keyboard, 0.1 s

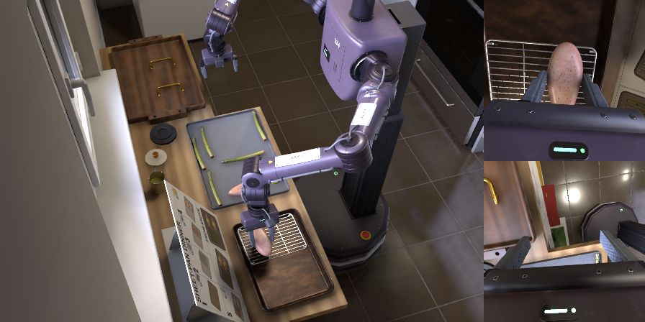R -95 1439 1621, 6 98 17, 97 -9 21, 110. L 52 1531 919, 9 97 -25, -95 1 -32, 54. Base. Camera 1592, -1 78 63, 100 1 0

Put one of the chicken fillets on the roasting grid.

L> f2 x5
